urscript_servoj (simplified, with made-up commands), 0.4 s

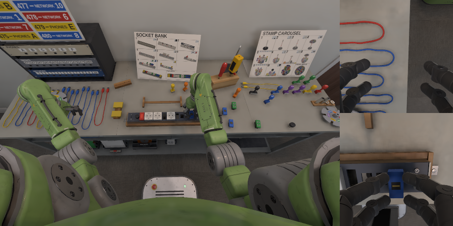R joints -8 -15 67 49 135 127 -127, 496 -135 88, 0 0 -100, 0 -100 0, 17, tips 18 -17 146, 18 16 147, -18 18 146, -18 -17 147. L joints 40 -3 62 46 50 -134 8, 435 493 125, 0 0 -100, -100 3 0, 74, tips 18 45 146, 18 -45 147, -18 -45 147, -18 45 147. Torso joints 745. Base. Camera 99 0 794, 49 -1 -87, -2 -100 0
right: servoj([-0.1460, -0.2588, 1.1747, 0.8571, 2.3611, 2.2107, -2.2119])
right: rq_move(221)
right: set_thumb([0.018, -0.017, 0.146])
right: set_index([0.018, 0.016, 0.147])
right: set_middle([-0.018, 0.018, 0.146])
right: set_ring([-0.018, -0.017, 0.147])
left: servoj([0.6938, -0.0450, 1.0860, 0.8068, 0.8646, -2.3397, 0.1394])
left: rq_move(105)
left: set_thumb([0.018, 0.045, 0.146])
left: set_index([0.018, -0.045, 0.147])
left: set_middle([-0.018, -0.045, 0.147])
left: set_ring([-0.018, 0.045, 0.147])
set_torso([0.745])
set_base([0.000, 0.000, 0.0000])

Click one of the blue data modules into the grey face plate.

right: servoj([-0.1448, -0.2532, 1.1559, 0.8583, 2.3734, 2.1910, -2.2006])
right: rq_move(249)
right: set_thumb([0.018, -0.010, 0.146])
right: set_index([0.018, 0.007, 0.147])
right: set_middle([-0.018, 0.012, 0.146])
right: set_ring([-0.018, -0.009, 0.147])
left: set_index([0.018, -0.044, 0.146])
set_base([0.000, 0.000, -0.0001])
